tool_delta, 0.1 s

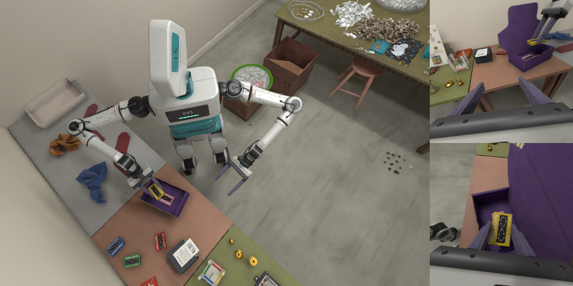R -410 1155 266, 32 89 -33, -73 1 -68, 53. L -37 1152 286, -68 47 -57, -64 0 77, 99. Base. Camera 1280, -6 90 43, 100 7 0

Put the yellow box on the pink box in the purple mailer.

R515488531500501499496 L500500500500500500500 B500500500
